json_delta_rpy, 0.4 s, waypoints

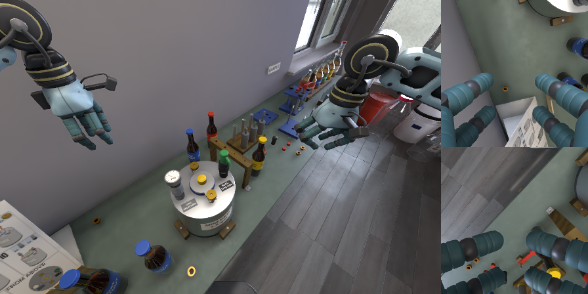R 436 -260 1071, 0 0 -100, 2 100 0, 16, tips 18 -16 109, 19 17 109, -19 16 109, -19 -16 109. L 428 301 1116, 0 -1 -100, -86 -51 1, 38, tips 19 27 131, 19 -28 131, -19 -27 131, -19 27 131. Base. Head 0 45. Camera 135 0 1371, 70 0 -71, 0 -100 0

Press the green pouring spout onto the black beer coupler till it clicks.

{"right": {"position": {"x": 0.0, "y": 0.2, "z": 0.1}, "thumb": {"thumb_x": 0.0, "thumb_y": 0.1, "thumb_z": 0.3}, "index": {"index_x": 0.0, "index_y": -0.1, "index_z": 0.2}, "middle": {"middle_x": 0.0, "middle_y": 0.1, "middle_z": -0.1}, "ring": {"ring_x": 0.0, "ring_y": 0.4, "ring_z": -0.7}}, "left": {"position": {"x": 3.1, "y": 40.4, "z": 6.4}, "rotation": {"roll": 0.6, "pitch": 0.0, "yaw": 0.0}, "thumb": {"thumb_x": 0.0, "thumb_y": 0.0, "thumb_z": 0.4}, "index": {"index_x": 0.0, "index_y": 0.1, "index_z": 0.0}, "middle": {"middle_x": 0.0, "middle_y": -0.4, "middle_z": -0.1}, "ring": {"ring_x": 0.0, "ring_y": 0.3, "ring_z": -0.1}}, "base": {"forward": -0.1, "left": 0.0, "turn_left": 0.0}}
